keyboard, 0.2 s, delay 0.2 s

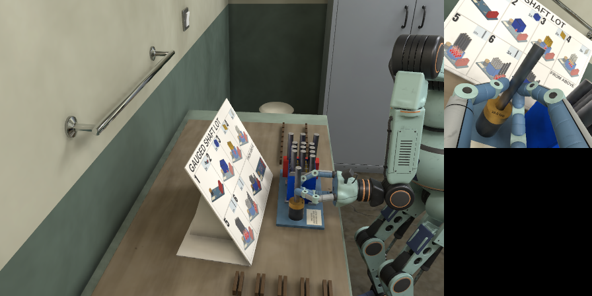R 193 636 948, -99 1 16, 16 0 99, 7, tips 0 -22 146, 5 4 145, -6 4 145. Base. Camera 750, -1 47 88, 100 3 0

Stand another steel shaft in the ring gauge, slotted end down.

> x5 thumb 0 -17 10 index 17 12 17 middle -18 12 16
